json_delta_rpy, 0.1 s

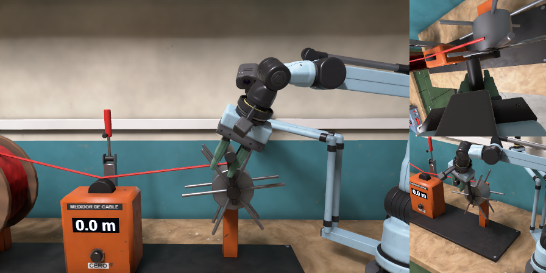R 293 -279 287, 6 -50 -86, -64 64 -42, 28. Camera 739 136 440, -68 -72 -15, -73 69 -1

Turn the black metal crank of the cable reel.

{"arm": {"position": {"x": -13.0, "y": 13.1, "z": -5.7}, "rotation": {"roll": 0.7, "pitch": 0.7, "yaw": 0.0}, "grip": 0.28}}
